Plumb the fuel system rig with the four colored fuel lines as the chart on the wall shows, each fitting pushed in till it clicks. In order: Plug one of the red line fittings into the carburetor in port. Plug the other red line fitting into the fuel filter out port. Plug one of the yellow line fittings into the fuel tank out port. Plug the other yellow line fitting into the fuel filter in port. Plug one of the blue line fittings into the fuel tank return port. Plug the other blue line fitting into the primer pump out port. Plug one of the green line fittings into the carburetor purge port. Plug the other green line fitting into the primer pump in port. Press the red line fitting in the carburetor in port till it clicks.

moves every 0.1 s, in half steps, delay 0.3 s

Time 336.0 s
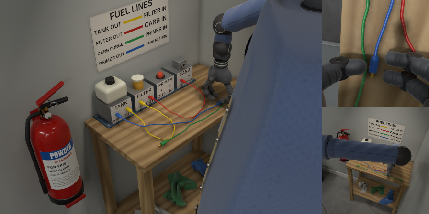C535 R554726578499600500426499567024t500476659i515523660m485522660e627578522

R501508497
hold
hold
R498502501i500496500m500496500
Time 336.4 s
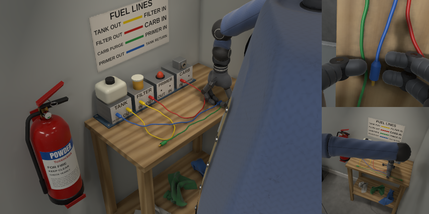C535 R554730577499600500426500567023t500477657i515523660m485522660e623576525

R499500503
Ri500496500m500496500
R500500500500498500500t500499501i500496500m500496500
Ri500496500m500496500
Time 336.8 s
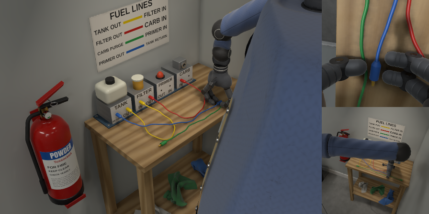C535 R554730578499600500426500567022t500476657i515521660m485520660e622576525

Ri500496500m500496500
Ri500496500m500496500
Ri500496501m500496501
Ri500496501m500496501
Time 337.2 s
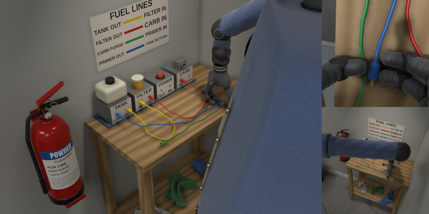C535 R553730578500600499425500567018t500476657i515516660m485516660e622576525

Ri500495500m500495500
Ri500495500m500495500
Ri500495500m500499500
Ri500495500
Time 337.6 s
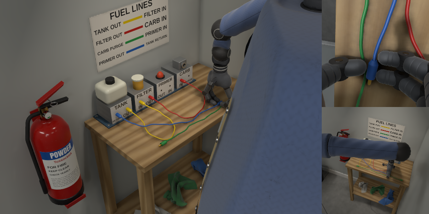C535 R553730578500600499425500567014t500476657i515512661m485511661e622576525

Ri500495500
Rt500505500i500498498m500496498
Rt500511498i500495496m500491496
Rt500517494i500491493m500486493
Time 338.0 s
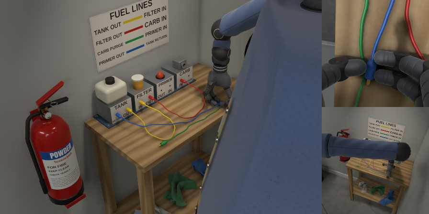C535 R553730578500600499425500567010t500476657i515506660m485510661e622576525

Rt500519491i500487492m500485491
Rm500484491
Rt500518491
Ri500488493
